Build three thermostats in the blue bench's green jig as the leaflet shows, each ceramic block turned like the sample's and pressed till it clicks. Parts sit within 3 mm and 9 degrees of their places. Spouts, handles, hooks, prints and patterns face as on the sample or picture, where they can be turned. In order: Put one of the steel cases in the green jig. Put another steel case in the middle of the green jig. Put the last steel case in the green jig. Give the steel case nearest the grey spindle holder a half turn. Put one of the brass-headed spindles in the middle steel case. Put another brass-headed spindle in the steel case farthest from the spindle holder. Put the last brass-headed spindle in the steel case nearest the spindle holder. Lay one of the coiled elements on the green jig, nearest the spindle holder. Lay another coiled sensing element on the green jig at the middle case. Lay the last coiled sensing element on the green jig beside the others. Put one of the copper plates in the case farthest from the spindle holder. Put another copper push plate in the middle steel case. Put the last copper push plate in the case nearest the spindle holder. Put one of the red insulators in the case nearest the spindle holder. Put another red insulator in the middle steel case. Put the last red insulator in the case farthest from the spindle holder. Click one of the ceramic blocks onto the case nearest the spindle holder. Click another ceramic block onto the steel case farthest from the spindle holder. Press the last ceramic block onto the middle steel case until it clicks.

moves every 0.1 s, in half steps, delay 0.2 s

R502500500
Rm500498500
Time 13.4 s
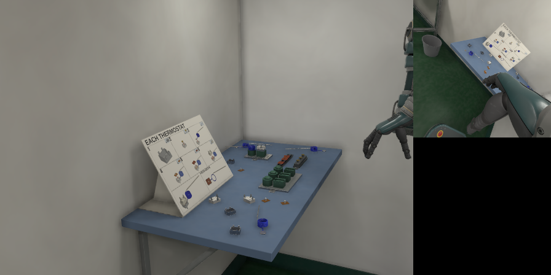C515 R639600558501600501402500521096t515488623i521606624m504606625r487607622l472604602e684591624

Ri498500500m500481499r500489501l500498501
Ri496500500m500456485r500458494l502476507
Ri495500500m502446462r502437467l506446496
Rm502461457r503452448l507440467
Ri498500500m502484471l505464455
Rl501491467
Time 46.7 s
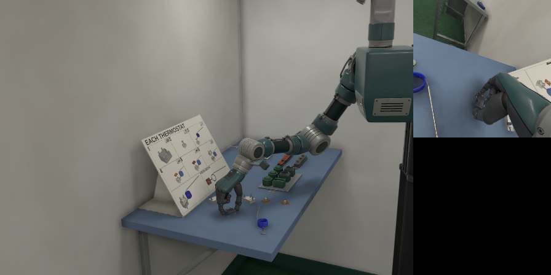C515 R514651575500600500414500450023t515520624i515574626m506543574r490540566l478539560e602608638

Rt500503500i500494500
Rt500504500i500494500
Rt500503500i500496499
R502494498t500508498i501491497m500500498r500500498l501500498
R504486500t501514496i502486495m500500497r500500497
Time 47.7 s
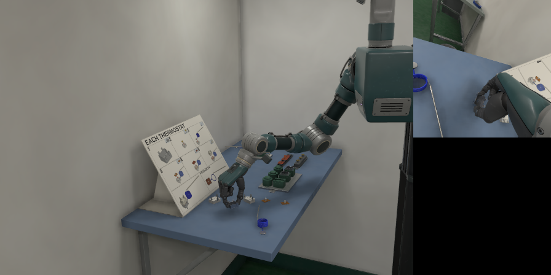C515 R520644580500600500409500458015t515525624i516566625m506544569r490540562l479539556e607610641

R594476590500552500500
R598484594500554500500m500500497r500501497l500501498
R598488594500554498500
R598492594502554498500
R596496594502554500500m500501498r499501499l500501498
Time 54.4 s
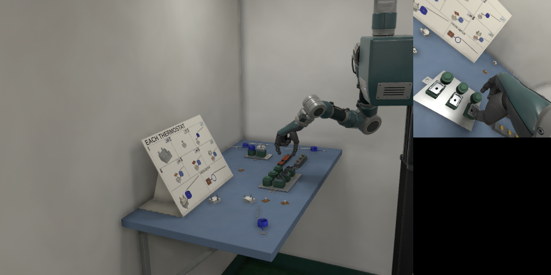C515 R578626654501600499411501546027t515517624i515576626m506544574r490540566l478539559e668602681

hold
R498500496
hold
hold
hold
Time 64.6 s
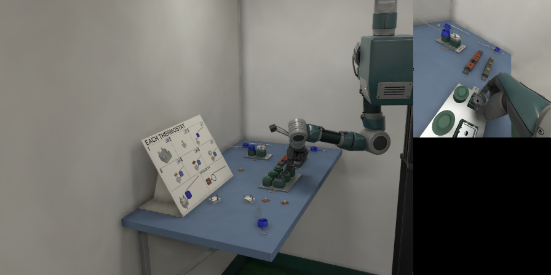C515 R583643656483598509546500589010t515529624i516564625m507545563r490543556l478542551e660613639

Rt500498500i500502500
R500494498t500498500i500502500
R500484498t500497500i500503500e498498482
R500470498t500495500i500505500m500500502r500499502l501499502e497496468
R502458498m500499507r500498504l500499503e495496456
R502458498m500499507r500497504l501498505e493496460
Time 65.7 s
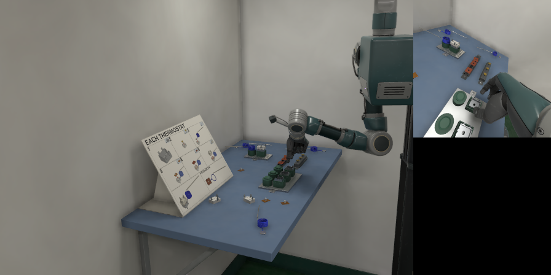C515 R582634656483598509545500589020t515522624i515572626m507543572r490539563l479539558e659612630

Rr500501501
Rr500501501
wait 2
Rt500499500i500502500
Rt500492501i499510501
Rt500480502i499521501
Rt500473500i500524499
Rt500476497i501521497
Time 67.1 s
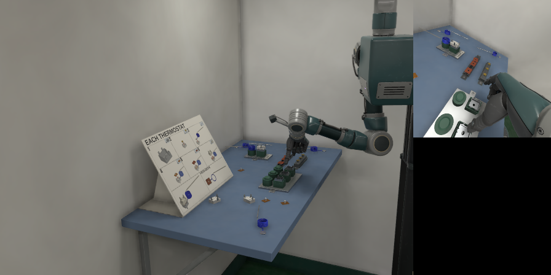C515 R582633656483598509545500589070t515489623i515605624m506543574r490540566l478539560e659612630

R521488536498484496500t501515501i500489502e523506548
R533488563498472492500t500515498i500488502e541506579
R542492583498462490500t500511492i500488496e560500595
R552496601498454488500t500511485i500490491e580488603
R556498609500450488500t501509486i500490486e594474606
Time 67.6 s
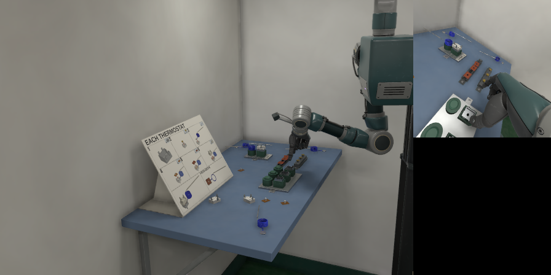C515 R588632667486599504530500596045t515507621i515591625m506543574r490540566l478539560e666612643

R558504613502448488500t501510490i501489486e602458608
R556510611502450488500t501512495i501489491e602444604
R550516601502454488500t500508498i501490496e594436594
R542520587502460490500t500503500
R531526565502468492500t500499500i500495500
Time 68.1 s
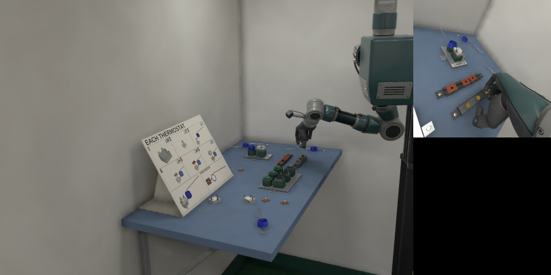C515 R602634693495600500491500600021t517522606i516574608m506543574r490540566l478539560e686605664

R523528544502480496500t500499500i500497500
R512524522502490498500t500501500
R504516508502496498500
R500508502t500502499i500497499m500500499l501500499
Rt501502500i500499500m501500500l501500500
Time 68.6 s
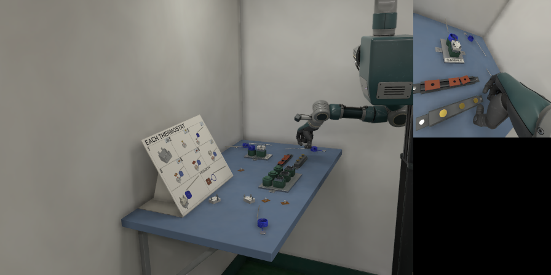C515 R609640706500600500471500596016t516524606i517568608m506543574r490540566l478539560e699594676

R500502500i500498500
Ri500501501m500500501
Rt500501500i500501500
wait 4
R498500496
hold
hold
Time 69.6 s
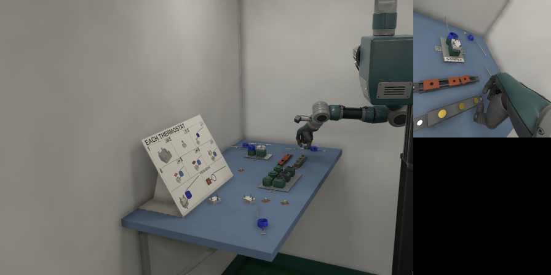C515 R609641707500600500471500596013t517527606i517567607m506543574r490540566l479539560e699594676

hold
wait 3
R502516504
R502530508
R504538508e506496500
R502534506
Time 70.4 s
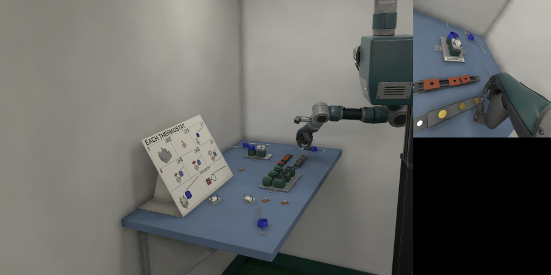C515 R609643707500600500471500596013t517527606i517567607m506543574r490540566l479539560e699594676

R502526502
R500518500
R500510498
hold
R500502498
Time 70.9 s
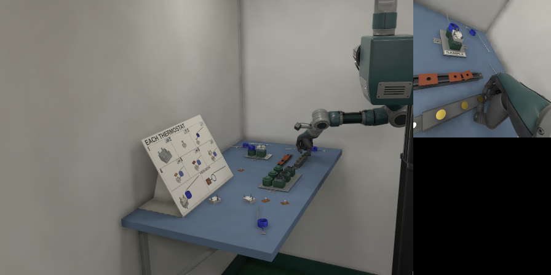C515 R609650708500600500471500596013t517527606i517567607m506543574r490540566l479539560e699594675

hold
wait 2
Rt500505500i500495500
R500500498
Ri500495500
R500502498i500495500
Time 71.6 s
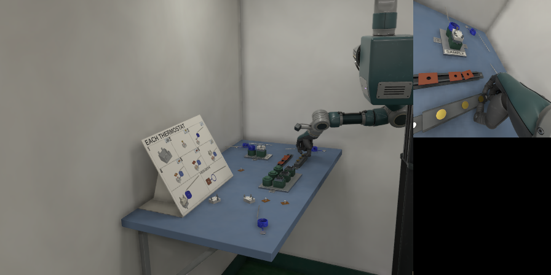C515 R609651708500600500471500596011t517528606i517566608m506543574r490540566l479539560e699594675

Rt500501500i500495500
Rt500502500i500495500
Rt500503500i500495500
Rt500500499i500499499
Rt501502499i501497498m500500498r500500498l500500498
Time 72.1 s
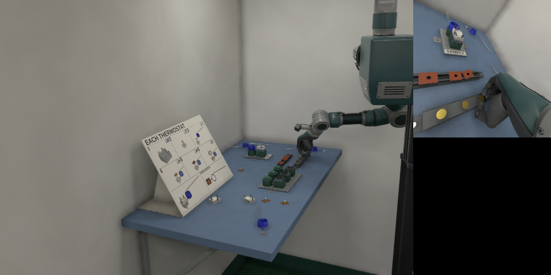C515 R609651708500600500471500596003t517532606i518559608m506543574r490540566l479539560e699594675

R500498498m500500497r500500497l500500497
R500492498t501503499m500500497r500500497
R500484498t500503499i500497499m500500497r500500497l501500497
R498472498m500500497r500500497
R496460496500498500500m500500497r500501498l500501498
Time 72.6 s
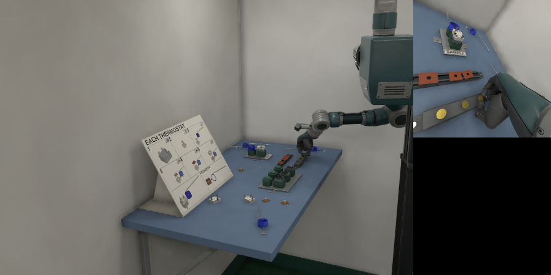C515 R609650708500600500471500596002t518533606i519557608m506543571r490540563l479539557e699594675

R486446488500494500500
R472436477500490500500m500501498r500501499l500501499e485498528
R447436455500482500500m500501499
R429444433500472500500
R416456416500466500500m500500501l500500501
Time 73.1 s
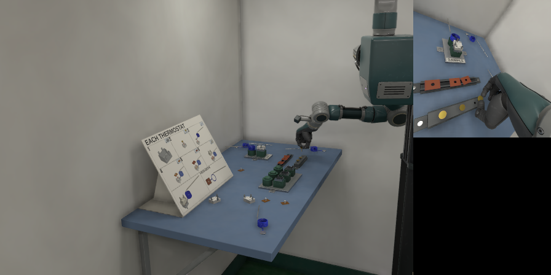C515 R606638705500600500467500594002t518533607i518557608m506544567r490541560l479540554e696594679

R418468408502464500500r500500501
R426480399502464500500e426528507
R434490393500464498500e432526499
R444498387498464500500e438526489
R454504383498462500500e448524479
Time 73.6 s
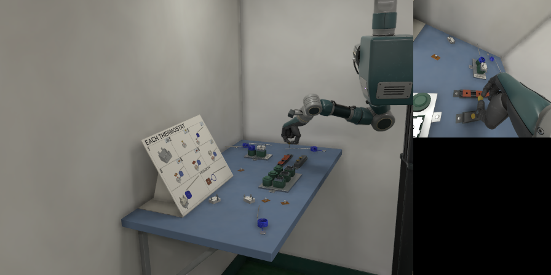C515 R587629686500600501443499582002t518534607i518557608m506544568r490541560l478540555e681600682

R466512379500462500500t500503498i501497499r500500499l501500499e459522473
R474518378500464500500t500504498i501496499m500500499e467518469
R484528388498468500500t500503498i500497499e479516468
R490536404498474500500e490512474
R497540432498482500500m500500501
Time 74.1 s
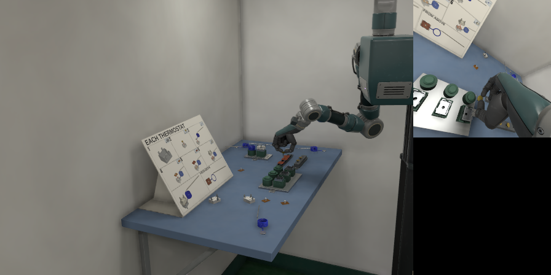C515 R576631657500600501420500560001t518534607i519557608m506544568r490541560l479540554e668606676

R499538458500488500500l500500501
R502530480
R502520490
hold
hold
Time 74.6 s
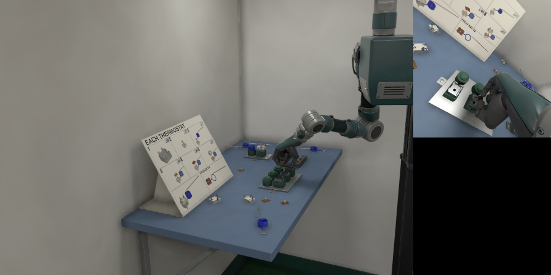C515 R574639642500600501412500547001t518534607i518557608m506544568r490541560l479540555e667608672

R500500500
hold
hold
R502500498
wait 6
R500506504492500498500
R500512508484500494500
R502516510484500494500
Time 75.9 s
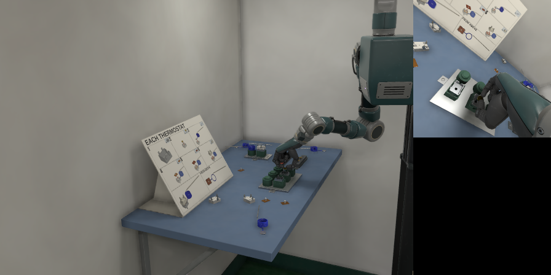C515 R574641642500600500412500547001t518534607i518557608m506544568r490541560l479540555e667608672

R500514506488500496500
R502512502
R500510500
R502508498
R500506498
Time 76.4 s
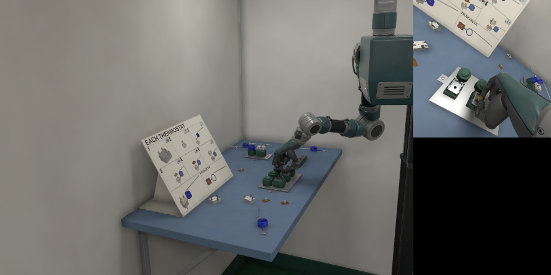C515 R574644643504599490412508547001t518534607i518557608m506544568r490541560l479540555e669607674

hold
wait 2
R502498498t500501499i500498499
Rt500500501i500499500
R502498498t500499500i500501500
R500498498t500498500i500502500
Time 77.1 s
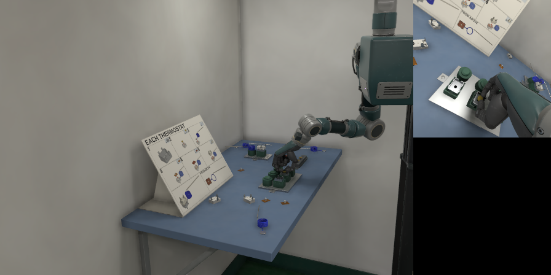C515 R574645643504599490412508547001t518534607i518557608m506544568r490541560l479540555e669607674

R500492498t500495501i499506500m500500502r500500502l500500501
R502486500t500492500i499510500r500499503l500499502
R512480518502502500500t499495499i499508499m500500502l500499503
R525476540502506500500m500500504r500499503
R539478569504510502500m500500504l500500502
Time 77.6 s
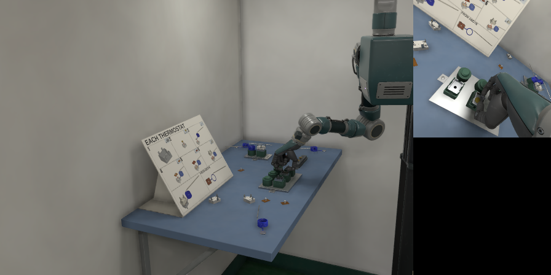C515 R574644643504599490412508547010t518528607i518563608m506544569r491541562l478540556e669607674

R550482589504512502500r500500502e561456559
R558488605506514502500e573442567
R560492609506514502500r499501501l501500501e577434563
R562496611508516502500e577428555
R560498611508516502500r500500501
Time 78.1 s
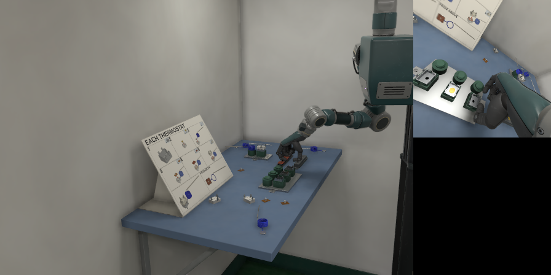C515 R584640662502600492416506555014t517526606i517568607m506544574r491540565l478539559e681599685

R554500603506514502500
R546502591506512500500
R537504571506510500500
R527506552504508500500
R517506532502506500500
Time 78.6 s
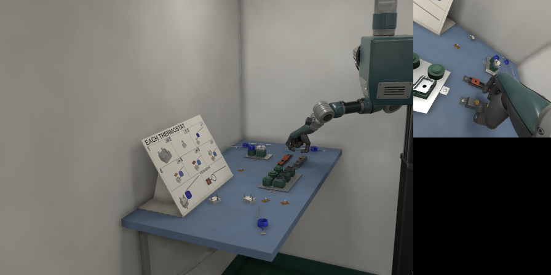C515 R599639689500600498424501565014t517526606i517568607m506544574r490540566l479539560e698581695

R508506516
R502504506
R502504502502500500500
Re500494504
hold
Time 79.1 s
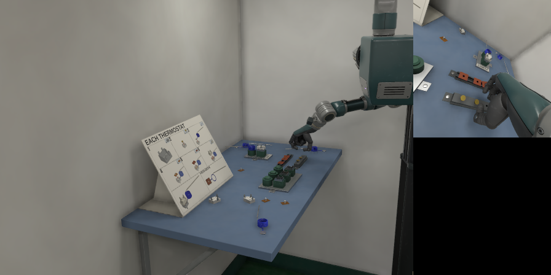C515 R603641698500600499427500568014t517526606i517568607m506544574r490540566l479539560e702577696

hold
hold
hold
R500514502
R500530508
R502538510
